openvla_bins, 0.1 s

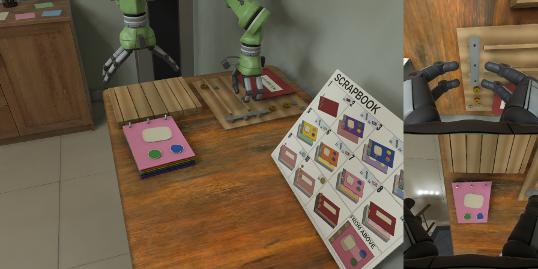R -173 -169 997, 0 81 59, 93 -22 30, 126, tips 18 -100 127, 18 103 129, -18 101 129, -18 -103 128. L 142 -120 1114, -2 83 56, -28 -54 79, 42, tips 18 30 132, 18 -27 131, -18 -28 130, -18 28 131. Base. Camera 654, 0 -81 -59

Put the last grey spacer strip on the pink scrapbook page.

128 128 128 128 128 128 255 128 128 128 128 128 128 128 128 128 128 128 128 128 134 133 130 125 125 72 128 129 130 128 129 127 128 129 127 128 128 127 128 128 128
